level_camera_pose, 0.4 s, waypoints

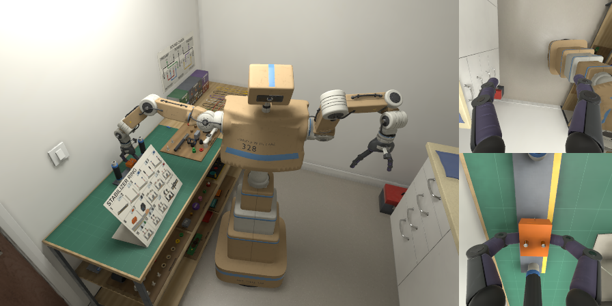R -578 1117 1208, 0 100 0, 93 0 -37, 38, tips 0 -29 130, 0 26 130. L 603 780 835, 0 100 0, -99 0 13, 126, tips 0 75 146, 0 -74 147. Base. Camera 1164, 1 65 76, 100 -1 0
R355779552500600500593500463038t500500500i500500500 L651695459500600500401500513126t500500500i500500500 B500500500

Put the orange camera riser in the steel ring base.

R356783552500600500593500463024t500509497i500487496
